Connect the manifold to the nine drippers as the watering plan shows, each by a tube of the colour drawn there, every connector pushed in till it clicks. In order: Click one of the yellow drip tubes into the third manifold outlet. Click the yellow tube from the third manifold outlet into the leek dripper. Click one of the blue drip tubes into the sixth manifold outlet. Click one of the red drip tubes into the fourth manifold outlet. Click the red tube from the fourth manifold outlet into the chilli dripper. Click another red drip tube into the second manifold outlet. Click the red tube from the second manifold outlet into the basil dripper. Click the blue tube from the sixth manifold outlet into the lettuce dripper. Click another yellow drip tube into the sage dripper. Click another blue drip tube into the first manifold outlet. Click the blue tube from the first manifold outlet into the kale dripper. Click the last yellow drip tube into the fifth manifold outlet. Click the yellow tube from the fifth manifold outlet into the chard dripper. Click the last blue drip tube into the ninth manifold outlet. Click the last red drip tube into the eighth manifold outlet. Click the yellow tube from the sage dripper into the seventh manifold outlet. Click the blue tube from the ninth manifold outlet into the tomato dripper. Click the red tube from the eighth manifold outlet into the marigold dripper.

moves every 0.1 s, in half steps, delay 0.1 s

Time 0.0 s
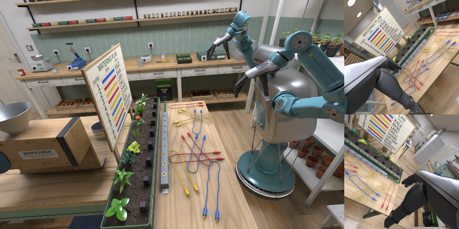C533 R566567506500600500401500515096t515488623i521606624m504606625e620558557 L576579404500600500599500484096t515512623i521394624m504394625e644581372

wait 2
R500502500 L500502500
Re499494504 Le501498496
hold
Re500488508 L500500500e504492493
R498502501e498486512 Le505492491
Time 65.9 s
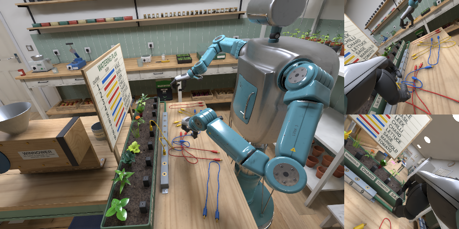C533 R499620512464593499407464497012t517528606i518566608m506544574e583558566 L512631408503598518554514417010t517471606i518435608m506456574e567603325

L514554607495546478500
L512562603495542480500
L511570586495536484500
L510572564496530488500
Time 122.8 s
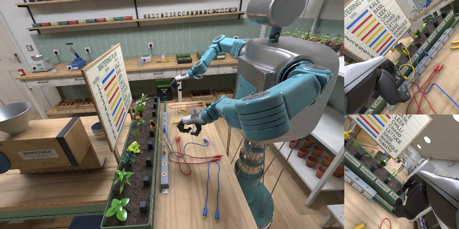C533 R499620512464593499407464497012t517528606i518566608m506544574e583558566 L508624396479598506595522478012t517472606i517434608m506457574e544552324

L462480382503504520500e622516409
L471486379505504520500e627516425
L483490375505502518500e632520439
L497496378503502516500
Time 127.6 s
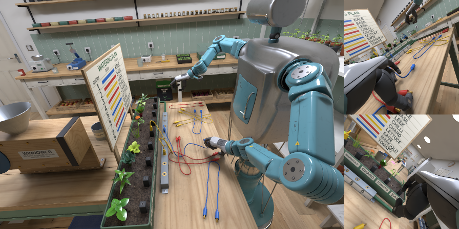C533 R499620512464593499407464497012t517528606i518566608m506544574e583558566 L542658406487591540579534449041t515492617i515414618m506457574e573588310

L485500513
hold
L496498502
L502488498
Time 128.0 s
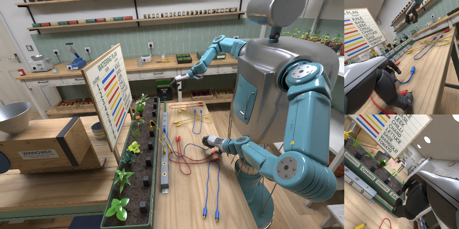C533 R499620512464593499407464497012t517528606i518566608m506544574e583558566 L540658408487591540579534449041t515491617i515414618m506457574e571589312

L504474498
L504460498
L502456498
L500470500
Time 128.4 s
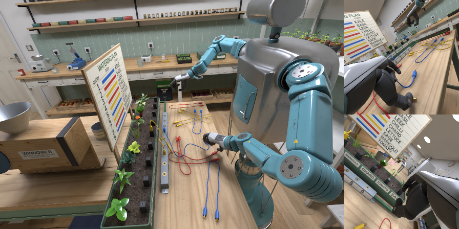C533 R499620512464593499407464497012t517528606i518566608m506544574e583558566 L540651408487591540579534449041t515491618i515414618m506457574e571586310

hold
hold
hold
hold
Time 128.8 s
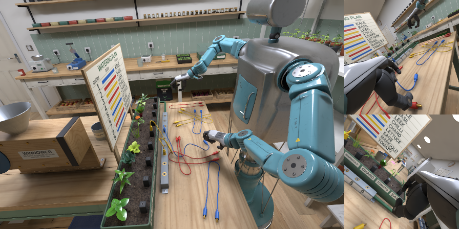C533 R499620512464593499407464497012t517528606i518566608m506544574e583558566 L540649408487591540579534449041t515491618i515414618m506457574e571584309

hold
hold
hold
hold
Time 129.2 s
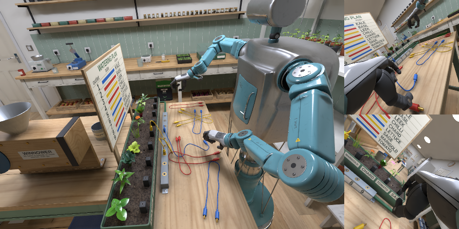C533 R499620512464593499407464497012t517528606i518566608m506544574e583558566 L540649408487591540579534449041t515491618i515414618m506457574e571585309

hold
L495520478e510494492
L492540460e523494487
L495540468
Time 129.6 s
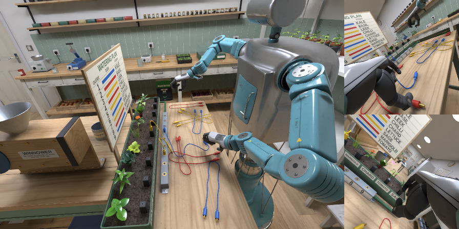C533 R499620512464593499407464497012t517528606i518566608m506544574e583558566 L540652405487591540579534449041t515491618i515414618m506457574e572584309

L500530488
L500518498
L498510502
L498504506
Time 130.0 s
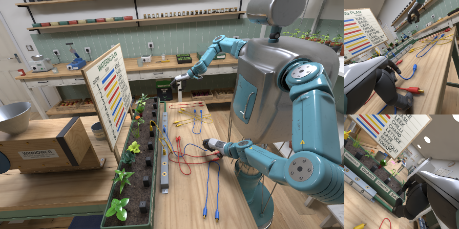C533 R499620512464593499407464497012t517528606i518566608m506544574e583558566 L539657402487591540579534449041t515491618i515414618m506457574e575586308

L498502512
L497500514
L495500516t500501499
L495500518
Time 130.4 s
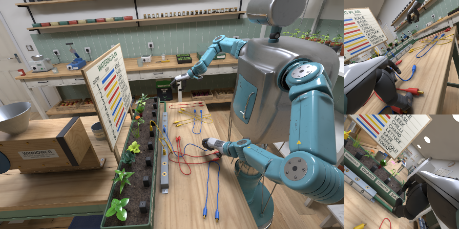C533 R499620512464593499407464497012t517528606i518566608m506544574e583558566 L539658404487591540579534449040t515491617i515414618m506457574e573587310

L495500518
L495500518
L495500518
L495498518
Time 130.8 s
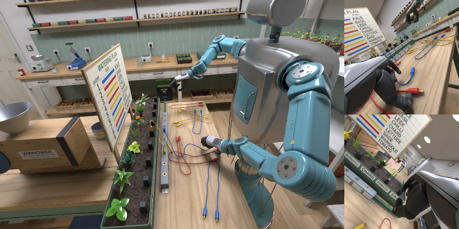C533 R499620512464593499407464497012t517528606i518566608m506544574e583558566 L538658408487591540579534449041t515492617i515414618m506457574e571589312

L497500518
L498500510
L500498504
L500486496e494488496
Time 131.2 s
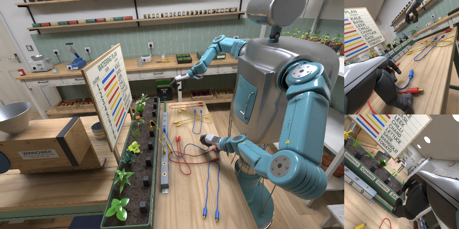C533 R499620512464593499407464497012t517528606i518566608m506544574e583558566 L537658411487591540579534449041t515492617i515414618m506457574e568590314

L502474494
L500460496
L502456500
L500470500
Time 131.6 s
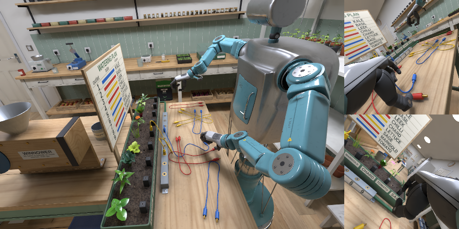C533 R499620512464593499407464497012t517528606i518566608m506544574e583558566 L537651410486591540579534449041t515492617i515414618m506457574e568587312

hold
hold
hold
L504498496498502498500t500494493i500506492
L508498494498506496500t501488490i501511489
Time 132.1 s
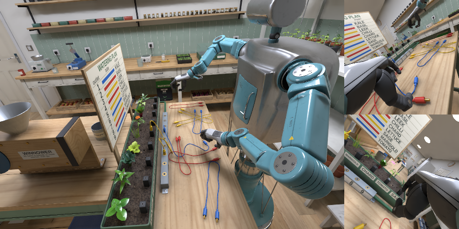C533 R499620512464593499407464497012t517528606i518566608m506544574e583558566 L538649410487591540579534449041t515492616i516415618m506457574e568585312

L510504494492516490500t501488491i501511491
L512512496487530483500t501490496i501510497
L510516498485540477500t501492499i500505500e431434521
L508520498483544473500t501492500i500505500
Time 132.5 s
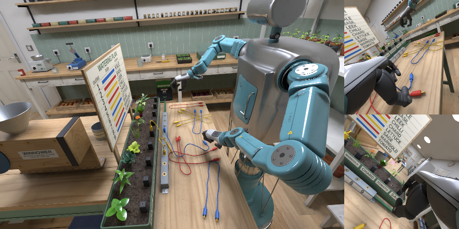C533 R499620512464593499407464497012t517528606i518566608m506544574e583558566 L541650409501594534572523435019t516478607i517429608m506457574e564580311

L506520498481542475500t501496500
L504520498483536479500t500502499i501505498m500500499
L502520498489526486500t500504500i501502500m500500501
L502518500492516490500t500499500i500502500
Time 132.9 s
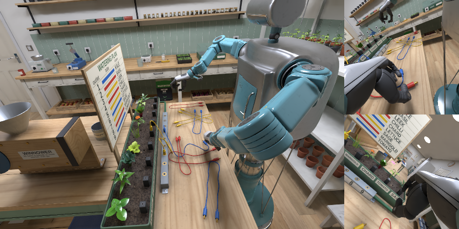C533 R499620512464593499407464497012t517528606i518566608m506544574e583558566 L543655408524595519553504415013t517474606i517434607m506457574e546564322

L502512500i500501501m500500501
Lt500495498i500505498m500500499
Lt501489495i502512494m500500497
Lt500499499i500502499m500500499
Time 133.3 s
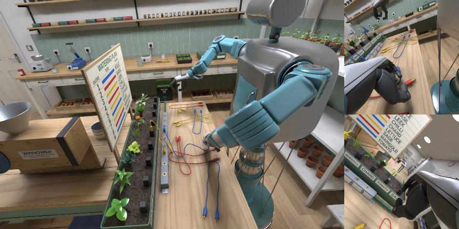C533 R499620512464593499407464497012t517528606i518566608m506544574e583558566 L543657408528595516549500413008t517471606i518437606m506457574e542561328

L500502500t500502502i499495503m500500501
L504506502t500505503
L506512502500502500500
L506522502i500499500
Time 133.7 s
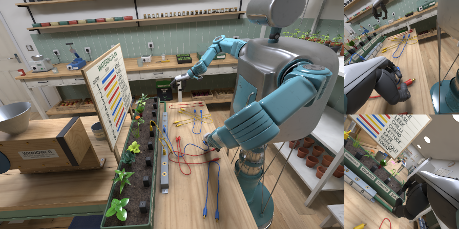C533 R499620512464593499407464497012t517528606i518566608m506544574e583558566 L544658409528595516548500412010t518471606i518435608m506457574e542563328

L504532502500502500500
L502530502
L500520500
L498510500
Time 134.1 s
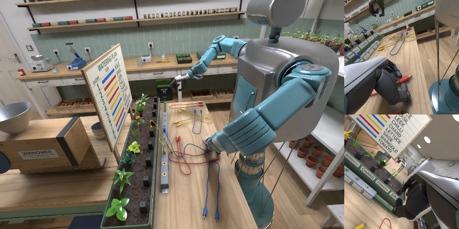C533 R499620512464593499407464497012t517528606i518566608m506544574e583558566 L545663409529595516547500412010t518471606i518435608m506457574e542567329

Lt500497500i500503500
Lt500495500i500505500
L502502500
Li501505500
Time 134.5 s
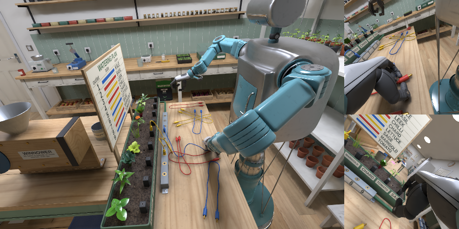C533 R499620512464593499407464497012t517528606i518566608m506544574e583558566 L544664409528595516547500412004t518467606i518439608m506457574e542568329

Lt500498500i501505500
Lt500503500i500501500
Lt501496497i501506496m500500499
Lt501488493i502512492m500500497
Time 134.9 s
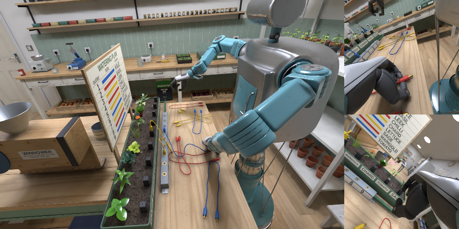C533 R499620512464593499407464497012t517528606i518566608m506544574e583558566 L545664409529595515548500412003t518468606i518442607m506457574e542569329

Lt502482490i503516489
L500496500t502485493i503514493m500500497
L498480500500500502500t501490496i502510496m500500497
L494460500504498506500i502510495m500500497
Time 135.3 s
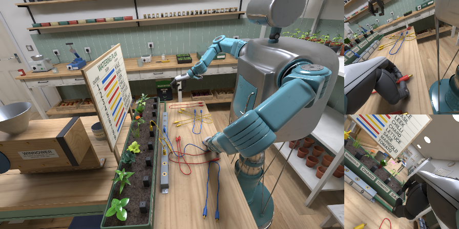C533 R499620512464593499407464497012t517528606i518566608m506544574e583558566 L545664409528595515547500412001t518465605i519443607m506457570e542568329

L482440499511496516500i502511494m500500497
L466428499519494529500t501489494m500500497
L446426498520488541500
L430432499516480547500t501488493i502512493m500500497
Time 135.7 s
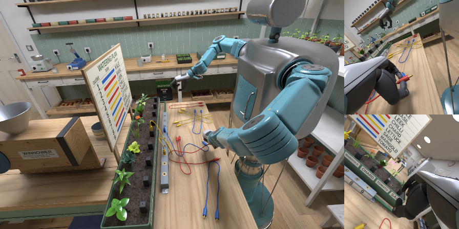C533 R499620512464593499407464497012t517528606i518566608m506544574e583558566 L539650409513596525549516415001t518466606i519443607m506457567e548565320

L418444501506474550500t502485492i503514492e543530470
L412454503494472552500t502483490i501516489m500499498
L412464505482470551500t504481488i499517488
L414476509470468547500t504478486i503520486m500499499
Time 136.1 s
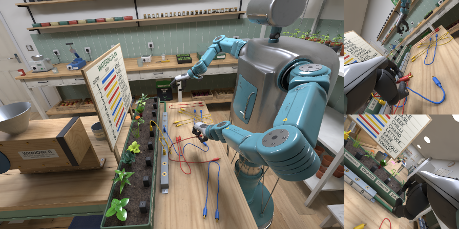C533 R499619512464593499407464497012t517528606i518566608m506544574e583558566 L519639409472593525554536424001t517465606i520443607m506456564e557570314

L418486511460470545500t504476484i504521484
L420492511452472540500e423506591
L424498511445476538500t504477484e424504603
L426504511441480536500i505522484e434506610
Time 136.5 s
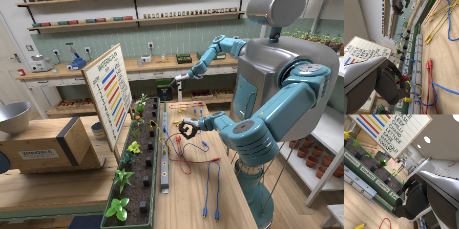C533 R499620512464593499407464497012t517528606i518566608m506544574e583558566 L500635410442581489559532426000t517465606i519443607m506455563e544573327

L426514511439484534500e448512610
L428520509439488532500e460516609
L434528509443492528500e474522599
L444536508449494524500e491538580
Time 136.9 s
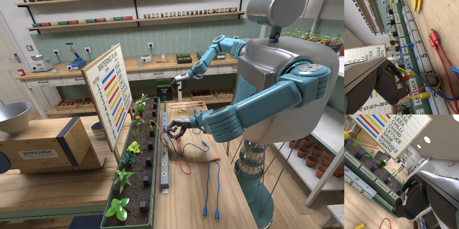C533 R499620512464593499407464497012t517528606i518566608m506544574e583558566 L484637410429552452562514423000t518465605i519443607m506455563e533575349

L460538504465496517500e506548550
L478538501480498509500e513546525
L492524500t503477485e510528508
L498510502498502500500t502480488i504520487m500499498e504510500
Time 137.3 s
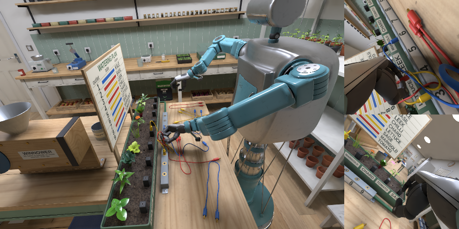C533 R499619512464593499407464497012t517528606i518566608m506544574e583558566 L477644410426532440564503423000t518465606i519443607m506455563e533584361

Lt502484491i504516491
L500502500t501488494i502513493m500499498
hold
Li502513493m500500501
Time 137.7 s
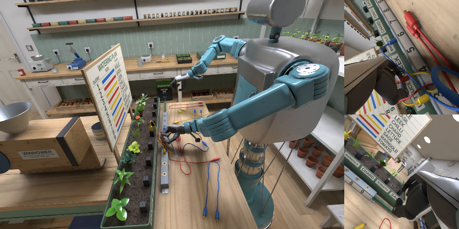C533 R499620512464593499407464497012t517528606i518566608m506544574e583558566 L477644411426532441563503422001t517465606i522444608m506454561e534586361

L502502500
L502504500
hold
hold
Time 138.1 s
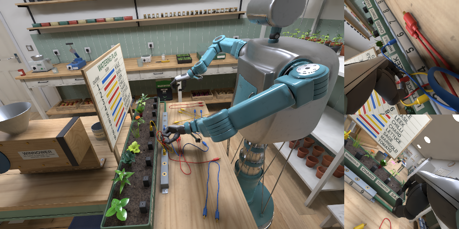C533 R499620512464593499407464497012t517528606i518566608m506544574e583558566 L477645411426532441563503422001t516466607i518443608m506454562e534586361

hold
L500502502506500506500t502489494i502511494e508516496
L500504502510500512500t502490495i502510495e516532491
L500506500508500508500t502491495i502509495
L500508500t502491496i502508496e512520494
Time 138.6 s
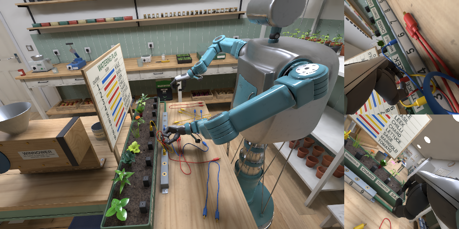C533 R499620512464593499407464497012t517528606i518566608m506544574e583558566 L477645411425531442563509423002t516466606i518443608m506454562e536589361

L500508500t502492496e512520494
L500510500e510518496
Li500507496
Li500508496m500501501
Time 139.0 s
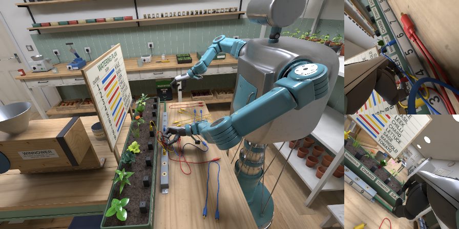C533 R499620512464593499407464497012t517528606i518566608m506544574e583558566 L477646411424531443563510423002t517466607i520443608m506454562e538593359

Lt501491496i501509495
Lt502490495i502510494
L500502500t503486493i503513492
L500510498t504479488i505519487m500500501
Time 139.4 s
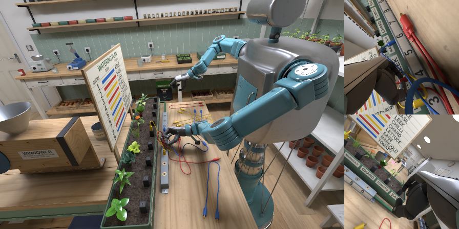C533 R499620512464593499407464497012t517528606i518566608m506544574e583558566 L477647411424531443563510423001t517466606i518443608m506455563e538593359

L502516498t505474483i506524482
L504520500t505474482
L504524498498500496500m500500499
L504524498
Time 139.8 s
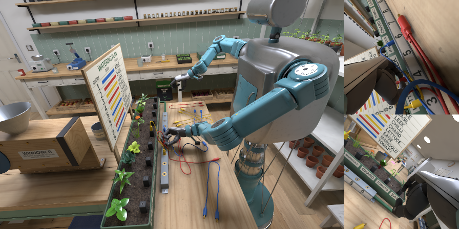C533 R499619512464593499407464497012t517528606i518566608m506544574e583558566 L477648411424531443563511423000t516465606i518443608m506455564e539594360

L506526498i506524481
hold
hold
L502516496
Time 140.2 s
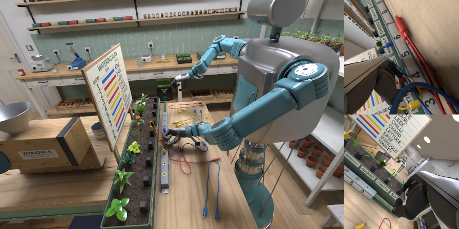C533 R499619512464593499407464497012t517528606i518566608m506544574e583558566 L477649411424531443563510423000t514464606i518443608m506455563e539595360

L500508498500500500500
L500504498
L498502498
hold
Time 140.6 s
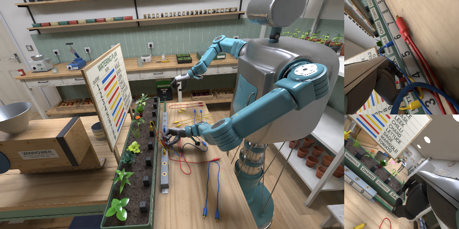C533 R499620512464593499407464497012t517528606i518566608m506544574e583558566 L477649411424531443563511423000t514464606i518443608m506455563e539595360

hold
L500500500500500500500
hold
hold
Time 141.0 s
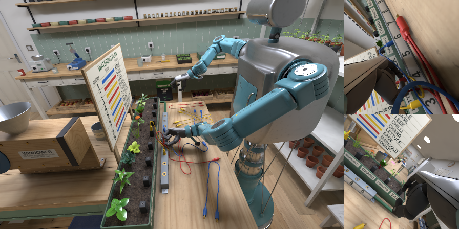C533 R499619512464593499407464497012t517528606i518566608m506544574e583558566 L477649411424531443563511423000t515464606i518443608m506455563e539595360

hold
L500500500
hold
hold
